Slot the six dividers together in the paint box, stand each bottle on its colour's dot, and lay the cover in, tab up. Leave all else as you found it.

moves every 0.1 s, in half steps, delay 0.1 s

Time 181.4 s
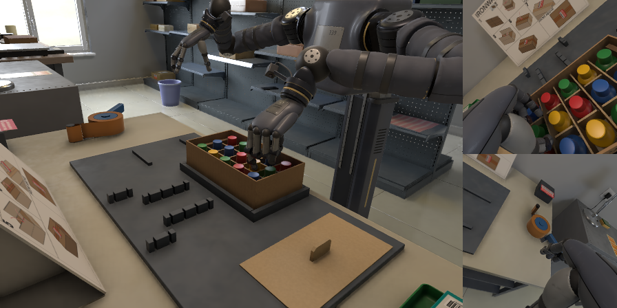C524 R468545537500600500409500459096t515488623i521606624m504606625r487607622l472604602e498533619 L519572407499600499580501560020t515477624i515429625m506456574r490459566l478461560e614524389

L500512500
L501510498
hold
hold
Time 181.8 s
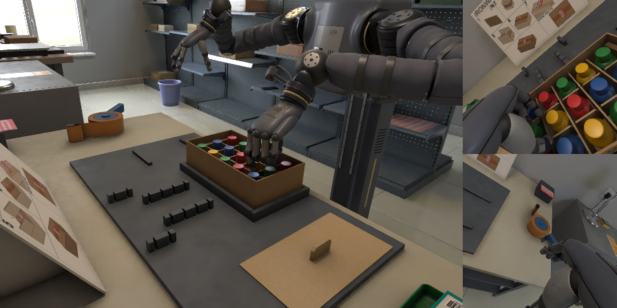C524 R469545537500600500409500459096t515488623i521606624m504606625r487607622l472604602e498533619 L519572407499600500580501560020t515477624i515429625m506456574r490459566l478461560e614524389

hold
hold
L503490495t501509500i500492500
L506472487t501515500i500488500
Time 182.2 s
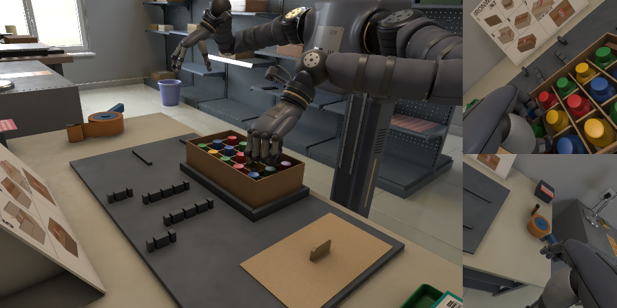C524 R468546537500600500409500459096t515488623i521606624m504606625r487607622l472604602e498533619 L519571406500600500580500560027t515482624i515424625m506456574r490459566l478461560e614524389

L516456458t500513500
L530458429500498500500t499505500
L539472408
L543490399500498500500t500499500
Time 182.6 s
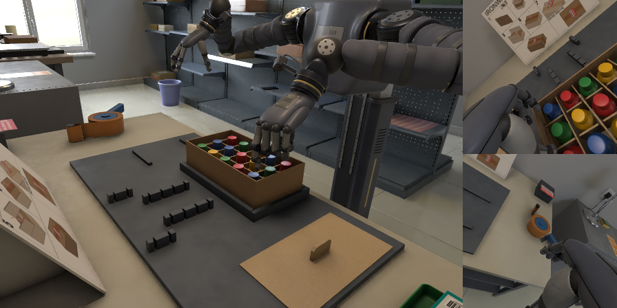C524 R468545537500600500409500459096t515488623i521606624m504606625r487607622l472604602e498533619 L524564393500600500579501561039t515491624i515417625m506456574r490459566l478461560e623518390

L543500396500498500500t500499500
L542502398500496500500
L542506401
L542516405500498500500
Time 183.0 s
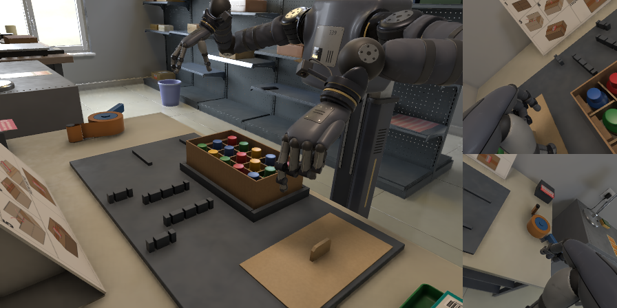C524 R468545537500600500409500459096t515488623i521606624m504606625r487607622l472604602e498533619 L533564372500600500578500562038t515490624i515417625m506456574r490459566l478461560e634513392

L534540420500498500500
L525562440
L514564468
L505552489
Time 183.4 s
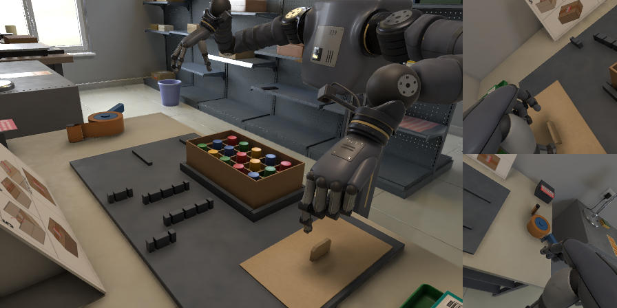C524 R468545537500600500409500459096t515488623i521606624m504606625r487607622l472604602e498533619 L539577358500600500578500563038t515490624i515417625m506456574r490459566l478461560e635513392

L501528498
L500508500
hold
hold
L500514500t500492500i500509500
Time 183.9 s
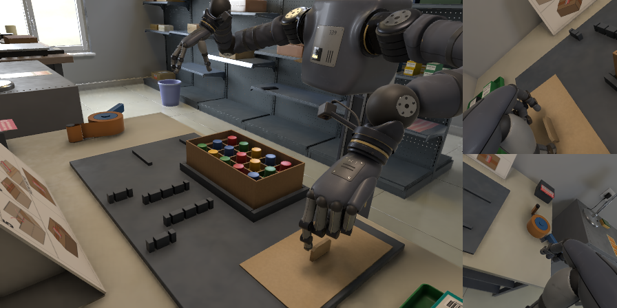C524 R468545537500600500409500459096t515488623i521606624m504606625r487607622l472604602e498533619 L539579358500600500578500563038t515490624i515417625m506456574r490459566l478461560e635514392

L500526500t500498500i500503500
L500530500t501494500i501507500m500500498r500500499l500500499
L500526500t500497500i500505500m500500499r500501500l501500500
L500516500t500496500m500500501
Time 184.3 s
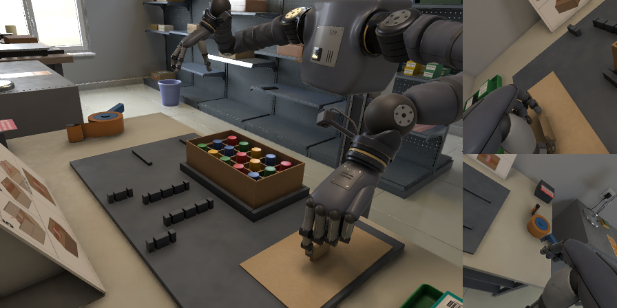C524 R468545537500600500409500459096t515488623i521606624m504606625r487607622l472604602e498533619 L539584358500600500578500563029t515484624i515424625m506456573r490460565l479461559e634515392

Lt500499500i500501500m500500501r500500501
Lt501495499i501505499m500500499r500500499l500500499
L500498500t501491499i501509499m500500497r500500497l500500497
L500480500t501489499i501511499m500500497
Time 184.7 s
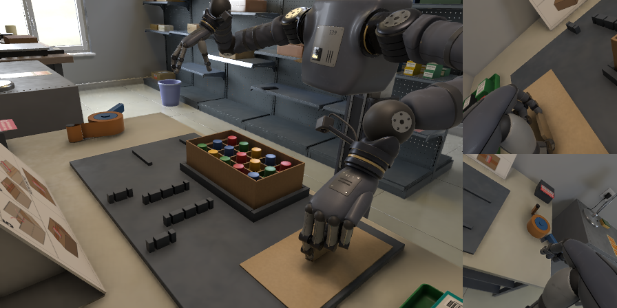C524 R468545537500600500409500459096t515488623i521606624m504606625r487607622l472604602e498533619 L539585358500600500578500563027t515483624i515425625m506456573r490460565l479461558e634515392

L500454500t500489498i501512498m500500497r500500497l501500497
L497422508500506500500t500488499i501512498m500500497r500500497
L492404519500512500500m500500497l500500498
L483412532500524500500t501488498m500500497r500500497l500500498
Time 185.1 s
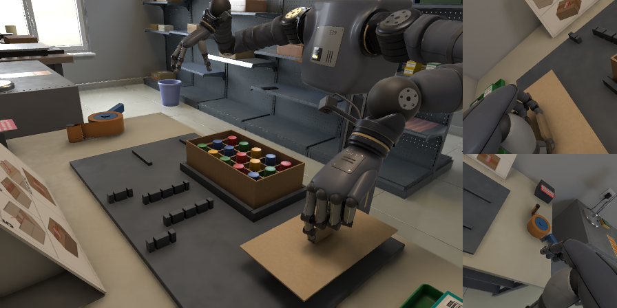C524 R468545537500600500409500459096t515488623i521606624m504606625r487607622l472604602e498533619 L538571360500600500580500560027t515483625i515426625m506456569r491460561l479461555e636512393

L476436547500534500500
L472460553500540500500m500500497r500499497l500499498
L471478555500540500500
L472492556500540500500m500500497r499499498l500499498
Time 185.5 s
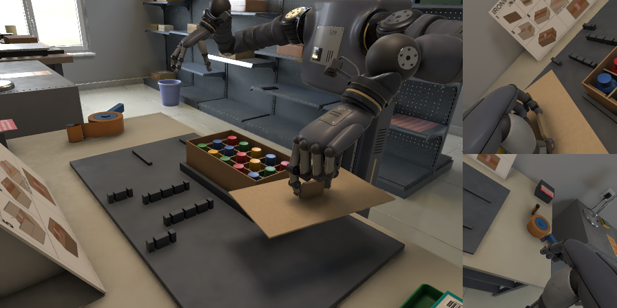C524 R468545537500600500409500459096t515488623i521606624m504606625r487607622l472604602e498533619 L533561370500600500593500536026t515483624i515426625m506456565r491460558l479460553e635512392

L473498554500540500500
L472498553500540500500
L472500553502540501500m500499499r500498499l500499499e477508492
L473500554503540499500e474506492
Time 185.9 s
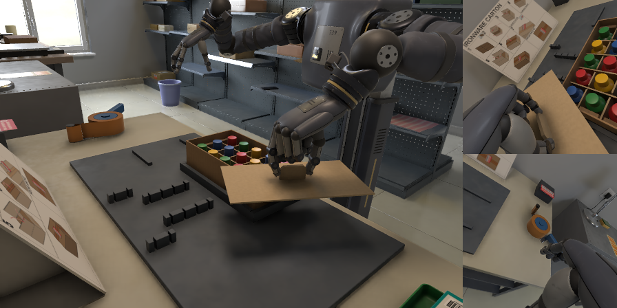C524 R468545537500600500409500459096t515488623i521606624m504606625r487607622l472604602e498533619 L527560382500600500600500507027t515483624i515426625m506456563r490459556l478459551e630514391

L473500554500540500500
L473500554500540500500
L473500554500538500500
L473500554500538500500
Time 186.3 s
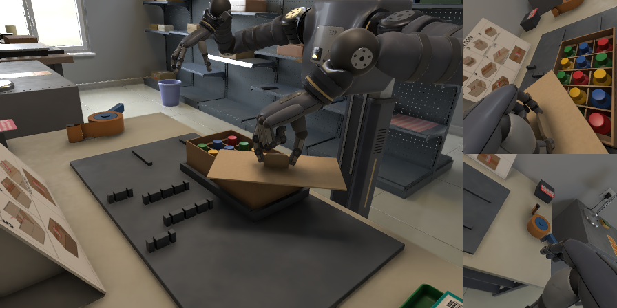C524 R468545537500600500409500459096t515488623i521606624m504606625r487607622l472604602e498533619 L521560395500600499597500475027t515483624i515426625m506455563r490458556l478458551e623517390

L472500553500540500500
L472500553501540498500
L472500556503540499500
L472500556502540501500
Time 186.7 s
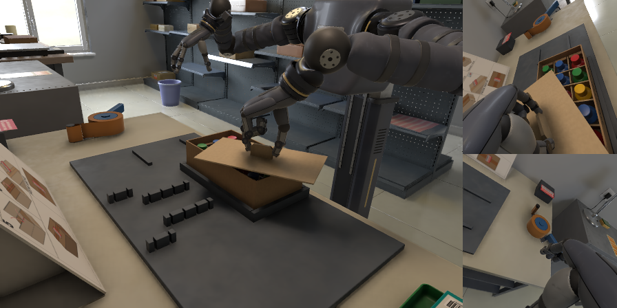C524 R468545537500600500409500459096t515488623i521606624m504606625r487607622l472604602e498533619 L515560405500600500587500450027t515483624i515426625m506455563r490458556l478458551e613521389

L473498554500538500500
L473498554500538500500
L473500552500538500500
L479510539500530500500
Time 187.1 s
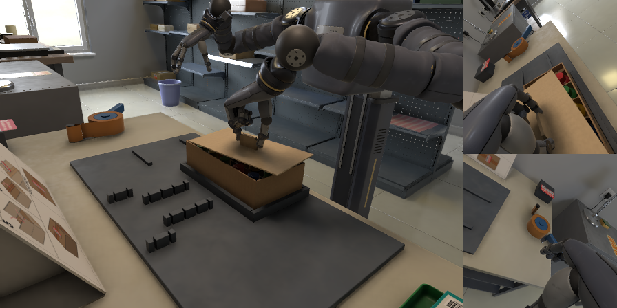C524 R468545537500600500409500459096t515488623i521606624m504606625r487607622l472604602e498533619 L510560417500600500569500428027t515483624i515426625m506455563r490458556l478458551e601524389

L488516526500518500500e473504504
L496512514500508500500
hold
L500500500
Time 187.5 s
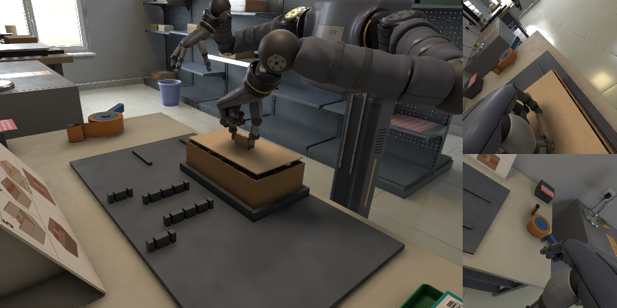C524 R468546537500600500409500459096t515488623i521606624m504606625r487607622l472604602e498533619 L508563420500600500563500422027t515483624i515426625m506455563r490458556l478458551e598525390

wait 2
L500502500502500501500
hold
L500508500502500501500
L500512500
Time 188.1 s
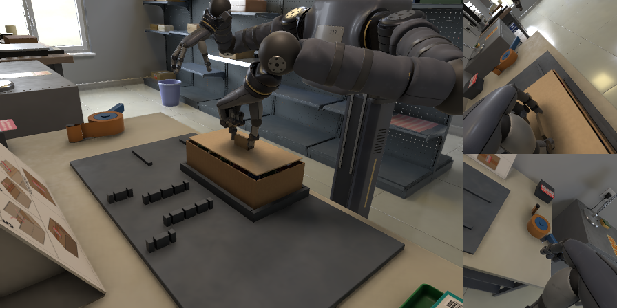C524 R468545537500600500409500459096t515488623i521606624m504606625r487607622l472604602e498533619 L508563420500600501563501422027t515483624i515426625m506455563r490458556l478458551e598525390

L500514500
L500512500
L502510501
L502508501
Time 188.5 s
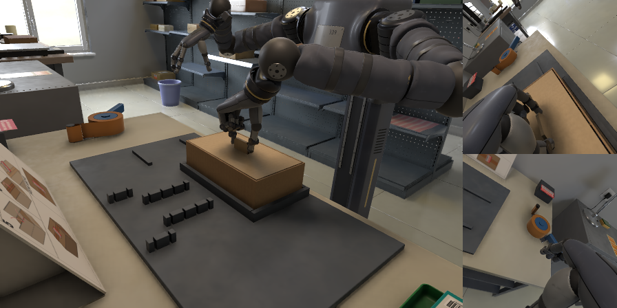C524 R468545537500600500409500459096t515488623i521606624m504606625r487607622l472604602e498533619 L508566420499600501563501422027t515483624i515426625m506455563r490458556l478458551e598526390

hold
L500502500
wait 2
Lt500494499i500506499
L500500500t500500501i500501500
Lt500501500i500498500
L500496500t500502500i500497500
L501478498t500503500i500496500
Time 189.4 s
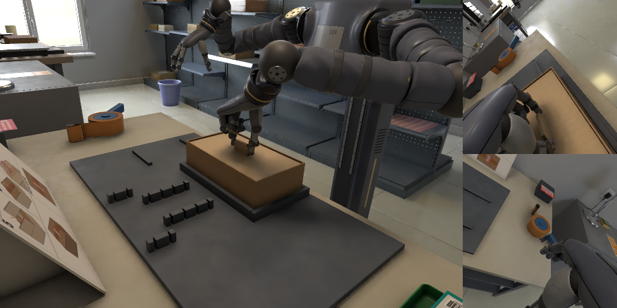C524 R468546537500600500409500459096t515488623i521606624m504606625r487607622l472604602e498533619 L508566421499600501563501422030t515485624i515424625m506455563r490458556l478458551e598526390

L501454498t500507500i500492500m500501503r500501502l500501501
L508424496t500515500i500485500m500501506r500503503l501503503
L520404492i500486500m500500506r500502506l501502505
L547408481m500500506
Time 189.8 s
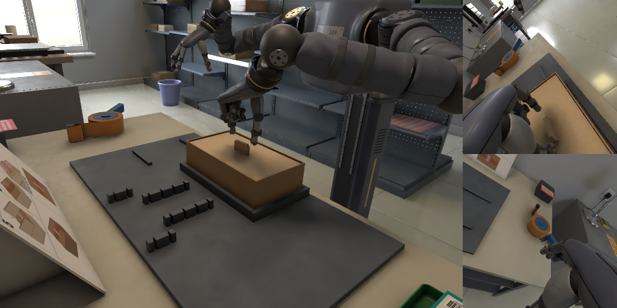C524 R468546537500600500409500459096t515488623i521606624m504606625r487607622l472604602e498533619 L509555420499600501563501422047t515496625i515411626m506456567r490460559l479461553e599522389

L572426468m500500505r500500503l500500502
L588438462m500500504r500500502l500500502
L588446462r500500502
L570458470501502498500r500500502l500500502
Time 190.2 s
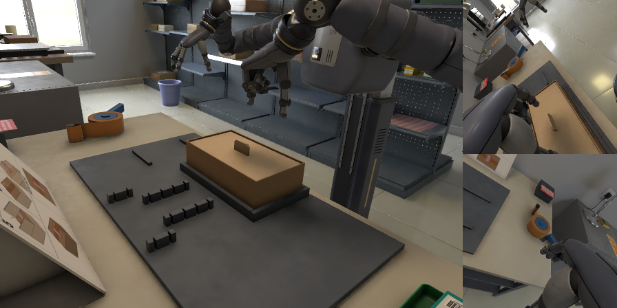C524 R468545537500600500409500459096t515488623i521606624m504606625r487607622l472604602e498533619 L524539413499600501563501422054t515501624i515406625m506456573r490460563l479461557e613516388

L548472479m500500501r500500502
L524486489r500500502l500500502
hold
L500500500
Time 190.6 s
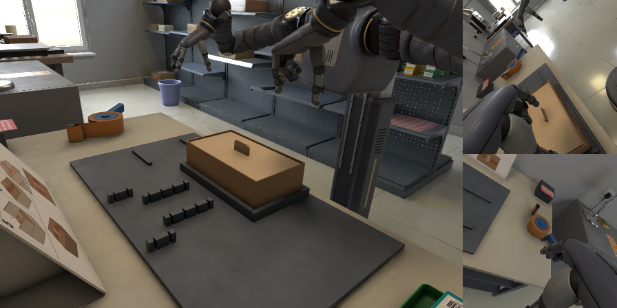C524 R468546537500600500409500459096t515488623i521606624m504606625r487607622l472604602e498533619 L533534409499600501562501422054t515501624i515406625m506456574r490460566l478461559e619514389

hold
hold
hold
hold
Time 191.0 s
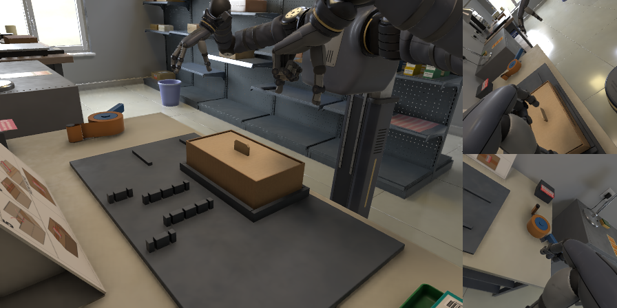C524 R468545537500600500409500459096t515488623i521606624m504606625r487607622l472604602e498533619 L533534409500600501562501422054t515501624i515406625m506456574r490460566l478461559e619514389

hold
hold
hold
hold
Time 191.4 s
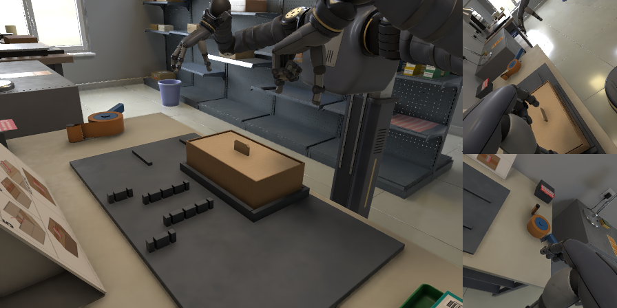C524 R468545537500600500409500459096t515488623i521606624m504606625r487607622l472604602e498533619 L533534409500600501562501422054t515501624i515406625m506456574r490460566l478461559e619514389

hold
hold
hold
hold
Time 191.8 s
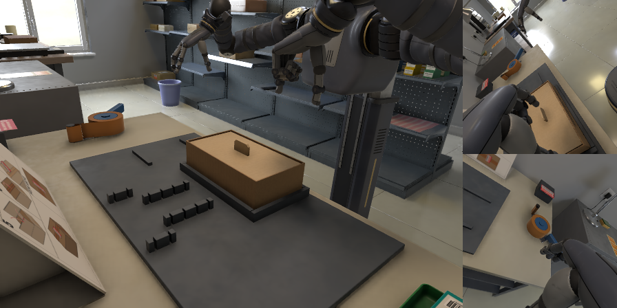C524 R468545537500600500409500459096t515488623i521606624m504606625r487607622l472604602e498533619 L533534409500600501562501422054t515501624i515406625m506456574r490460566l478461559e619514389

done
